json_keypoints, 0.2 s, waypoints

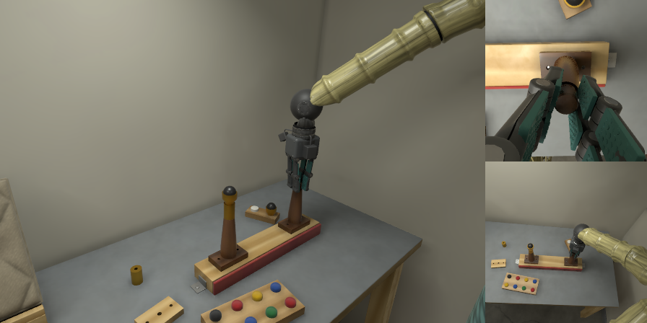R 681 -372 186, 1 -1 -100, -35 -94 0, 19. Camera 186 347 581, 66 -65 -36, -69 -72 3
{"arm": {"points": [680.3, -370.9, 306.1, 688.1, -353.8, 186.0, 674.5, -390.1, 186.2]}}

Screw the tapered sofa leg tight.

{"arm": {"points": [679.6, -370.5, 305.9, 694.8, -359.4, 186.0, 667.4, -384.0, 185.9]}}
